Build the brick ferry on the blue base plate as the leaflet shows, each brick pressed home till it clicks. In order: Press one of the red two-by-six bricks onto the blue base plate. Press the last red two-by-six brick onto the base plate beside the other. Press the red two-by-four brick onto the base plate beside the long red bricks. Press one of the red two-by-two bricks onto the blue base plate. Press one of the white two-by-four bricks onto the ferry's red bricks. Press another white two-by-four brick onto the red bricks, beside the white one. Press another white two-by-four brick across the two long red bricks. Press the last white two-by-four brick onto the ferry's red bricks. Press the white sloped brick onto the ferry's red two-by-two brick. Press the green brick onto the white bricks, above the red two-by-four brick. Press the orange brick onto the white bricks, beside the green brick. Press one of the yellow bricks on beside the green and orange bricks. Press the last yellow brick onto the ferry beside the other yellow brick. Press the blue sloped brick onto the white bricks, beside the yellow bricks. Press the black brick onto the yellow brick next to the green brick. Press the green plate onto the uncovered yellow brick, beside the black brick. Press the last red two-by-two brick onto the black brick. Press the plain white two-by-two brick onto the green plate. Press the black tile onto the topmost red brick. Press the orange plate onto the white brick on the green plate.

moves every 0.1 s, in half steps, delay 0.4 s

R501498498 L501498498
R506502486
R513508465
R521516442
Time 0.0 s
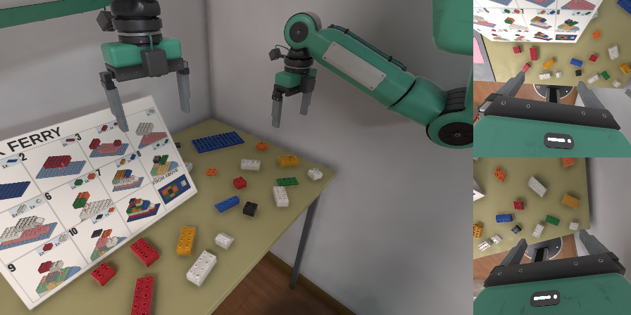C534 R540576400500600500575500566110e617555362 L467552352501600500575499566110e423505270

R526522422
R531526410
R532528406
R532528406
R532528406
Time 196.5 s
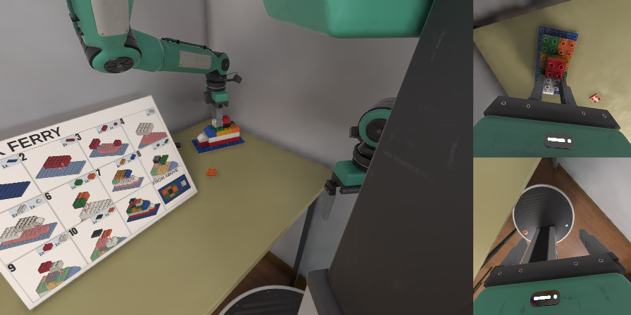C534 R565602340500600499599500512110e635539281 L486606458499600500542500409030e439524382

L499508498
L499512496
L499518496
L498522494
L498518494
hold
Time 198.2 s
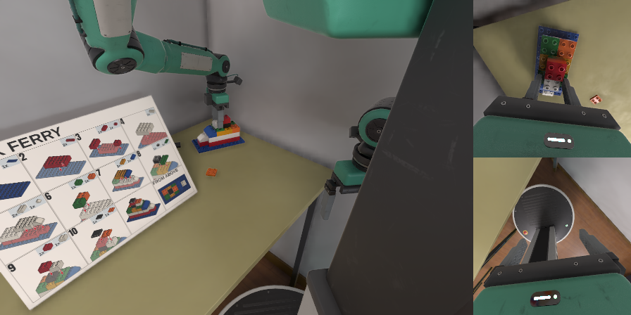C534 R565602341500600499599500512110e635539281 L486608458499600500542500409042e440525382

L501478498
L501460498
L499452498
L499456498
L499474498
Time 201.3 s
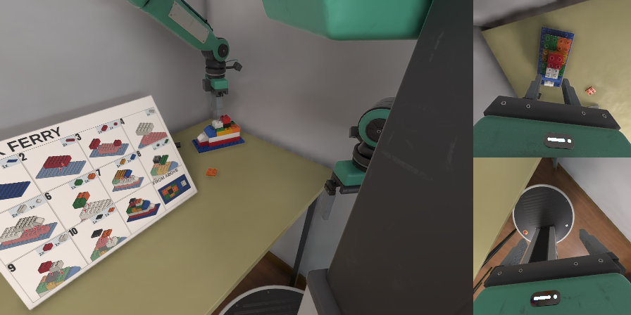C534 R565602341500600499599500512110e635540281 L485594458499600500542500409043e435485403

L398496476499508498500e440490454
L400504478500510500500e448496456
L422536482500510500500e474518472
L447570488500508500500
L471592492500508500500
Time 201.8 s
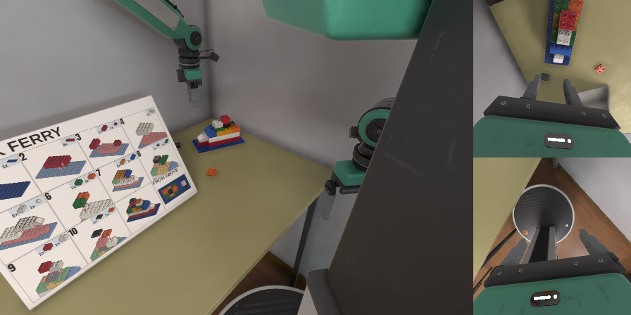C534 R565602340500600499599500512110e635539281 L462586454500600500537500407047e419477394

L487598497500508500500
L495588497e538560510
L499568498502502501500
L501536498502502501500
hold
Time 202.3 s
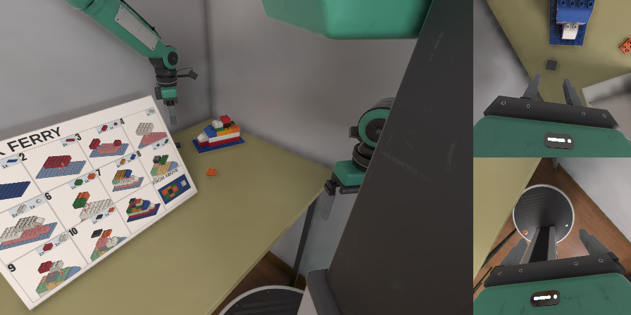C534 R565602340500600499599500512110e635539281 L446603450501600500528499404047e413484387

hold
hold
hold
hold
hold
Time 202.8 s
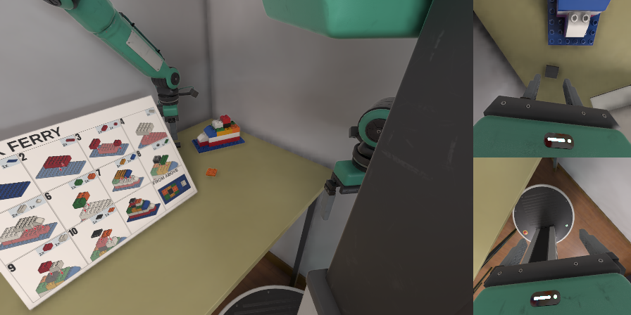C534 R565602340500600499599500512110e635539281 L445616450500600500526500404047e419495389

L502496499
hold
L502498499
L502498499
hold
L502510499
L504530499
L504542499
L502540499
L502530499
L501516498
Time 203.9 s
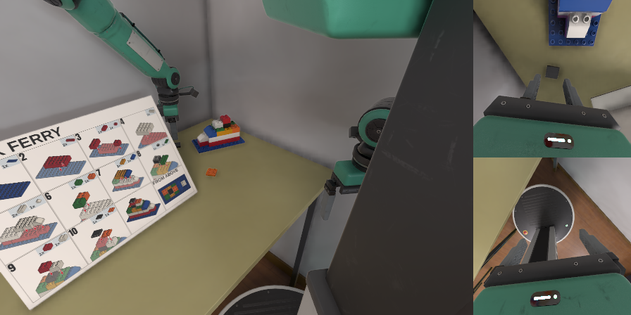C534 R565602340500600499599500512110e635539281 L445616451500600500527500404047e420496389

L501506498500500500500
hold
hold
L502498499500500500468
hold
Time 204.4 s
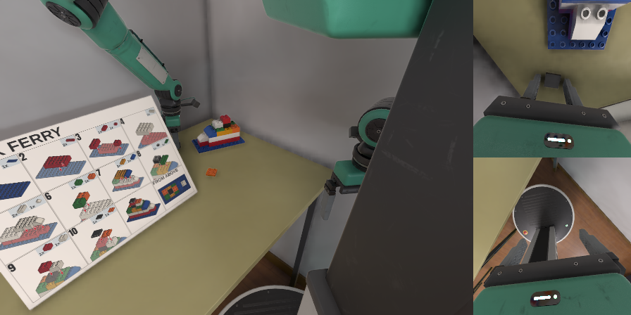C534 R565602341500600499599500512110e635539281 L446626451500600500527500404047e426504389

L501498498
hold
hold
hold
L501472498
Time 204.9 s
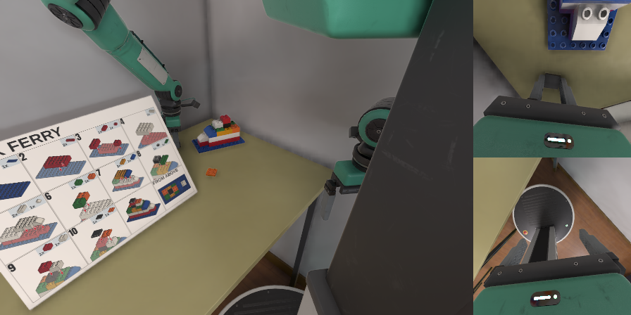C534 R565602340500600499599500512110e635539281 L446626451500600500527500404031e426504389

L502444499e472454506
L502420501500498500500e464436506
L502408499500496500500e458432499
L504400499500494500500e459434495
L508402500498494501500e467440495
L522426506498494501500e489458505
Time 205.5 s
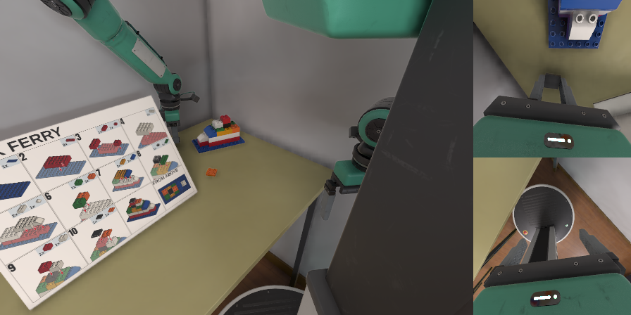C534 R565602341500600499599500512110e635539281 L446619451500600500527500404031e423499389

L545454512500494500500e511478518
L571478516500494500500e530494527
L590490517500494500500e546504537
L595488515500494500500e550504540
L596478517500494500500e549498536
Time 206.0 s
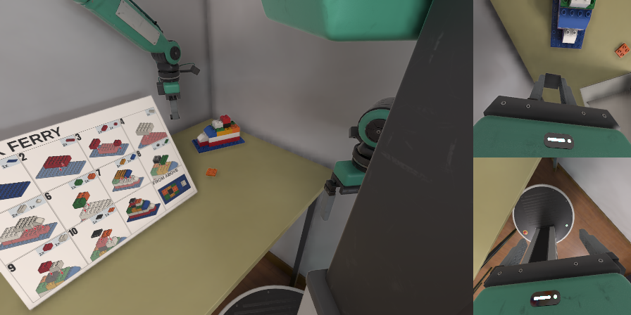C534 R565602340500600499599500512110e635540281 L449596452500600500532500405031e413482389

L594474518500494500500e554498537
L593478520500494500500e555502533
L589496521500494500500e563514532
L580518519502494499500e569526531
L553534512502496499500
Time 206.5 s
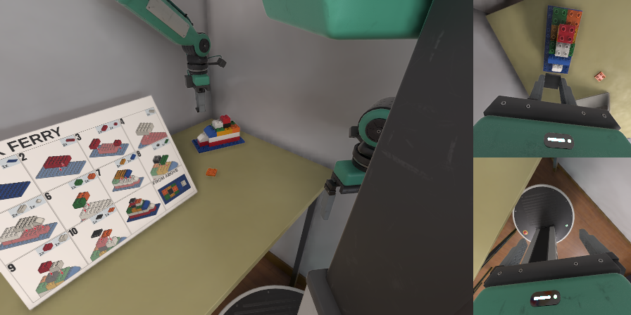C534 R565602341500600499599500512110e635539281 L474591457500600500538500407031e424481398

L524540504
L506526498
L501508498
L499498498
hold
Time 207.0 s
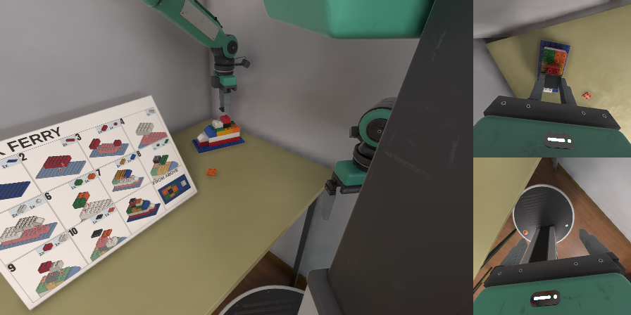C534 R565602341500600499599500512110e635539281 L493595462500600500542500409031e441485405

hold
hold
L498498499
hold
hold
hold
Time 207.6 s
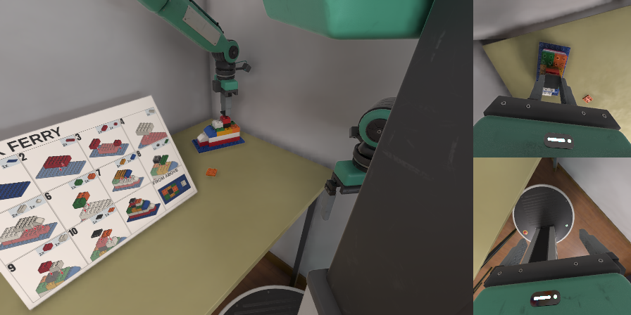C534 R565602340500600499599500512110e635539281 L494597462500600500542500409031e442488405

L499506496500498500500
L499514496
L499510498
hold
hold
hold
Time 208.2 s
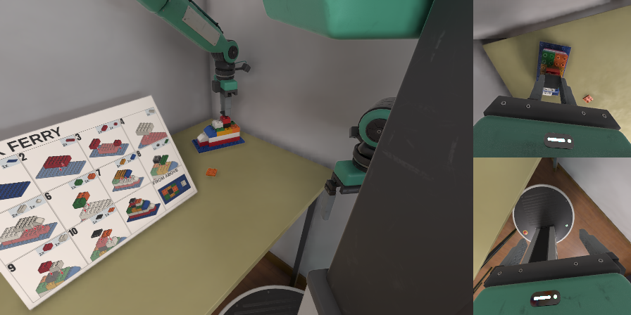C534 R565602340500600499599500512110e635539281 L493598462500600500542500409031e442488405

hold
L501500498
hold
L501502498
hold
L499502498
L499506498
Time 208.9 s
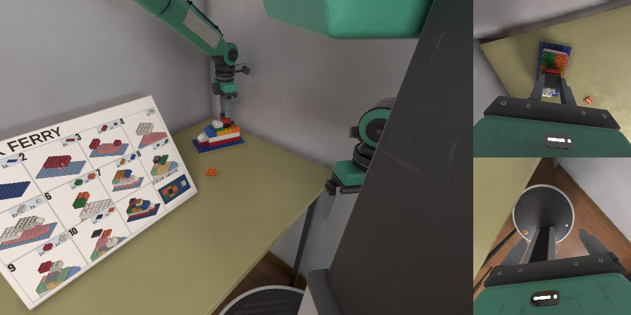C534 R565602340500600499599500512110e635539281 L493599462500600500543500410031e443490405

L499512498
L499518496
L499520496
L499518496
hold
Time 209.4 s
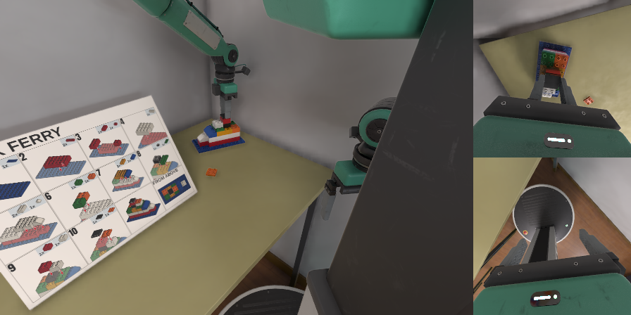C534 R565602340500600499599500512110e635539281 L493600462500600500543500410031e443490405

hold
L499508496
L499500496498500501512
hold
L501498496500500500500
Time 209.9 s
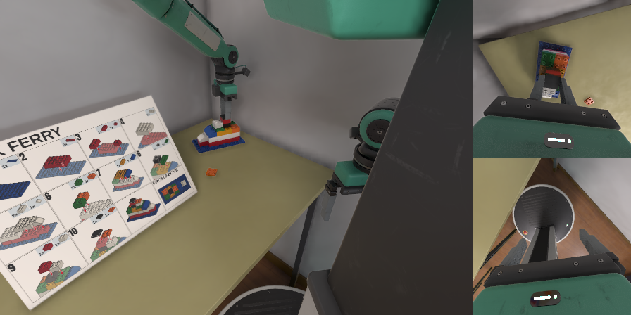C534 R565602340500600499599500512110e635539281 L493601462500600500543500410031e444491405

L501496496
L499492498
L499472498e493478504
L500448494500496500505e480460503
L497426480500484500500e462446498
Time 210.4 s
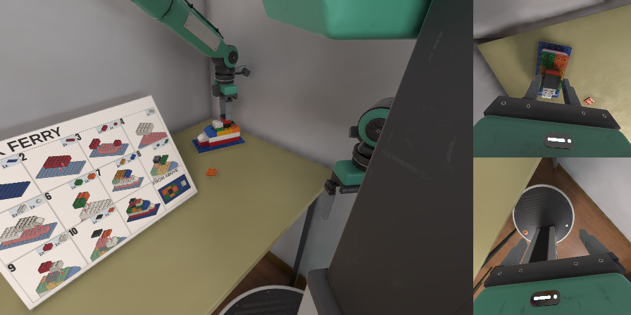C534 R565602341500600499599500512110e635540281 L493601462500600499542499409043e443491405

L495422460500472500500e452442492
L489454430500464500500e448456483
L485494407500460500500
L482520399500458500500
L484528398500458500500
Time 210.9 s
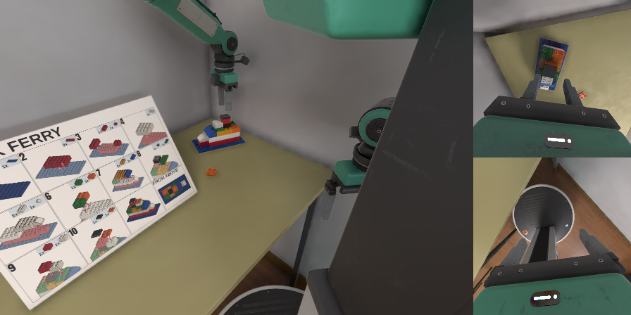C534 R565602341500600499599500512110e635539281 L493589459500600500550500413048e438483405

L484532398500458500500
L485532400500458500500e464520468
L485536400498458501500e469524469
L487542408500458500500e472536466
L488564427500458500500e485554469
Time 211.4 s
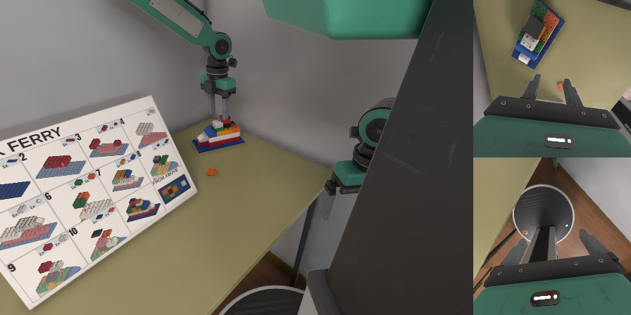C534 R565602340500600499599500512110e635539281 L488590433500600500579500439048e424478398

L492580448500462500500
L496578472500474500500
L499564488500486500500
L501536496
hold
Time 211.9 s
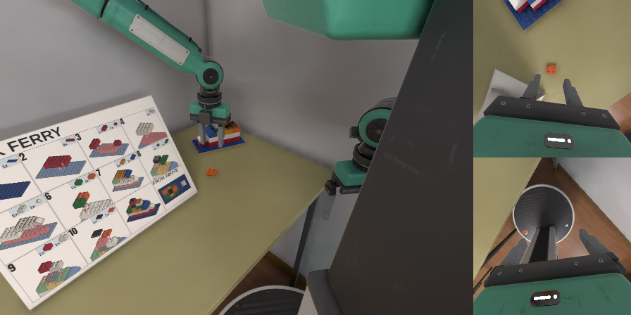C534 R565602340500600499599500512110e635539281 L484604410500600500597500475048e416488389

L502498499
hold
L499502498
L498520499
L496540501e518520503
L498542501
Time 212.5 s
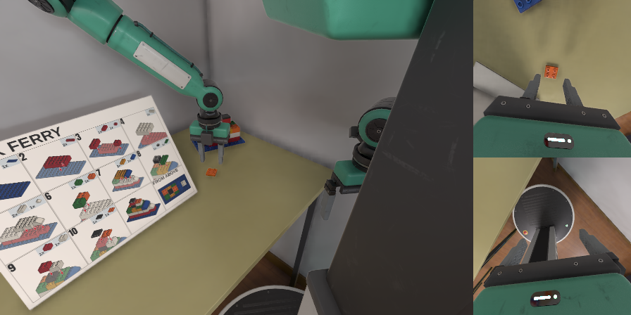C534 R565602341500600499599500512110e635540281 L484615408500600500599500484048e418498386

L502534499
L501524496
L499512498
L499504498
hold
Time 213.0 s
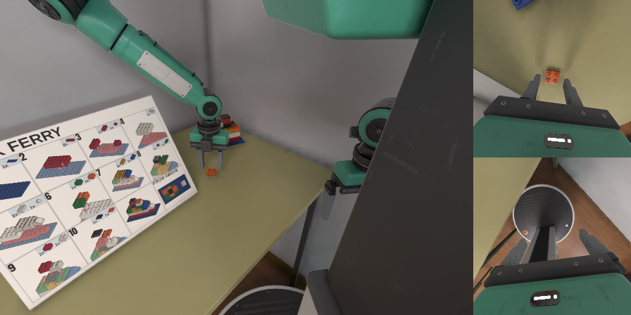C534 R565602340500600499599500512110e635539281 L483621408500600500599500484048e421502386

L502500499500498500468
hold
hold
L499498498
hold
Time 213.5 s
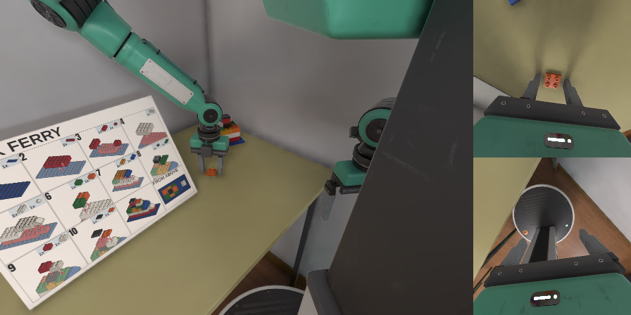C534 R565602340500600499599500512110e635539281 L483626408500600500599500484048e422504386

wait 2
L500472500500502500500
L500442500500504500500e481462507
L501420504500516500500e477442513
L502406508500530500500e478432517
L503400518498538501500e475438507
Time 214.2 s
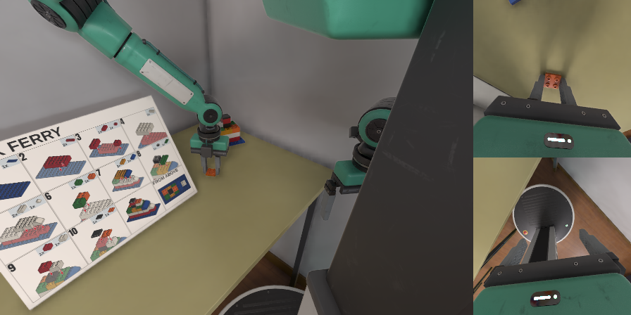C534 R565602340500600499599500512110e635539281 L483626408500600500599500485031e422505386

L503406534498542501500e480452501
L504428559500542500500e500456516
L504450582500542500500
L506466596500542500500
L505476600500542500500
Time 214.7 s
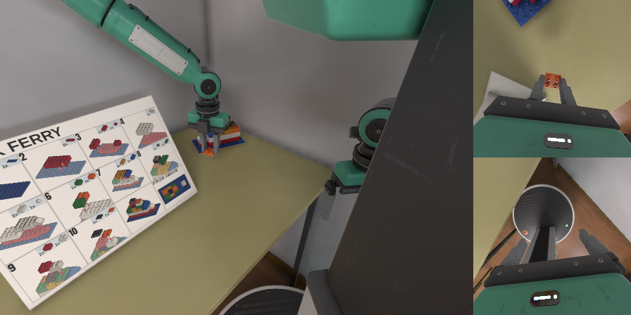C534 R565602340500600499599500512110e635540281 L483605410500600500594500465031e415490388

L505478600500542500500
L504480598500542500500e548490537
L503492595502542501500
L506508588502540501500
L503530555500526500500
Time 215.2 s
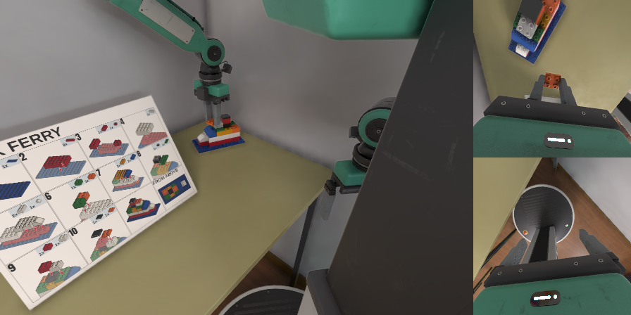C534 R565602341500600499599500512110e635540281 L484592430500600500575499433031e420480395

L500540523500512500500
L501528504
L499508498
hold
hold
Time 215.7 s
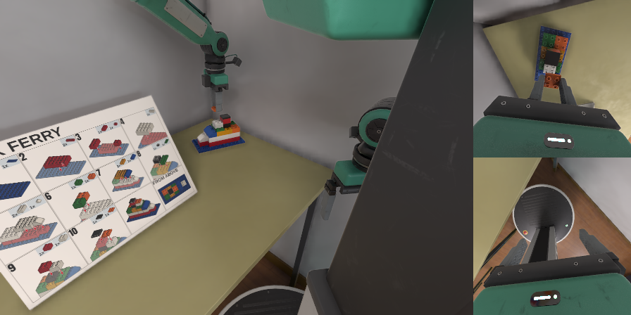C534 R565602341500600499599500512110e635539281 L485592457500600499544499410031e433483402

L501508498
L499518498
L501524498
L504524499
L504518499
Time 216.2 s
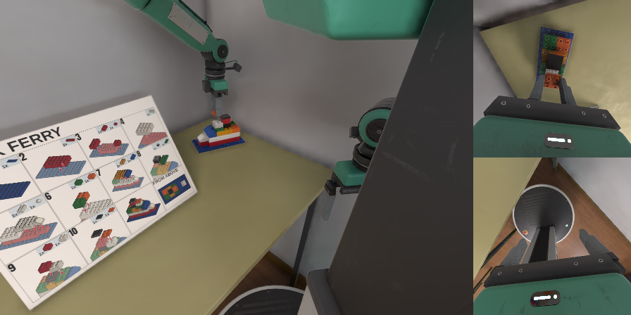C534 R565602340500600499599500512110e635539281 L485596458500600499542500409031e434486402

L502508499
Le505498503
hold
hold
hold
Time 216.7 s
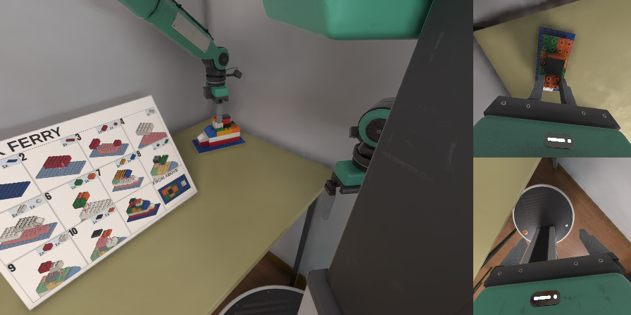C534 R565602341500600499599500512110e635539281 L486602458500600499542499409031e437491402

hold
L500500500
hold
L501500498
L501502498
hold
L499506498
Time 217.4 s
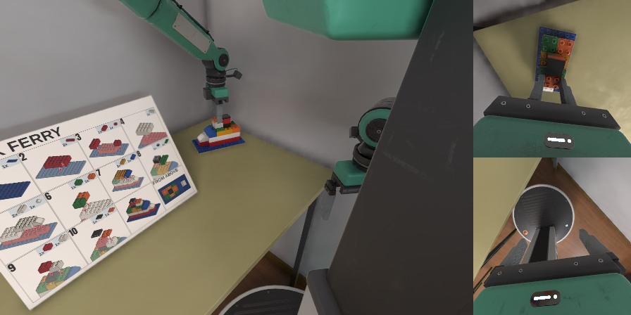C534 R565602340500600499599500512110e635540281 L486603458500600499542500409031e438490402

L499512496
L499516496
L499520496
L499516496
hold
